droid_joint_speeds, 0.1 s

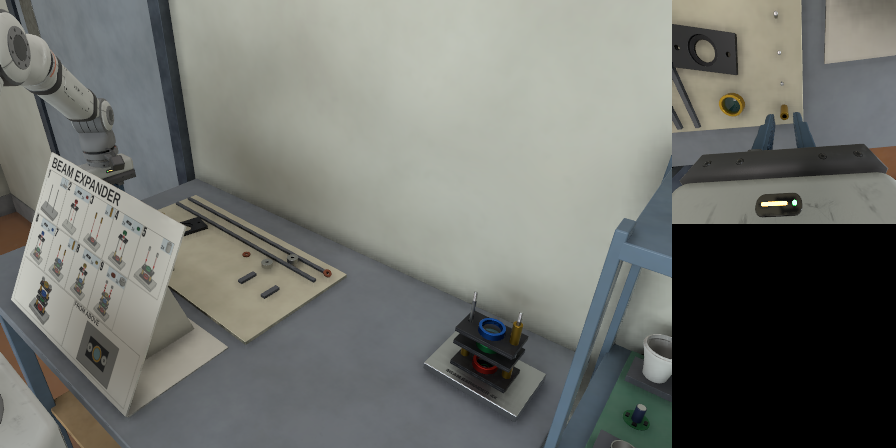R joints -47 61 67 0 53 137, 527 496 66, -1 -1 -100, -100 1 1, 26. Torso joints 558. Base. Camera 93 -557 629, 65 57 -51, 66 -75 0

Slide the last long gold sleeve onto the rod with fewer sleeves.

[0.00, 0.03, 0.02, 0.00, -0.06, 0.00, 0.76, -0.001, 0.000, 0.000, 0.00]
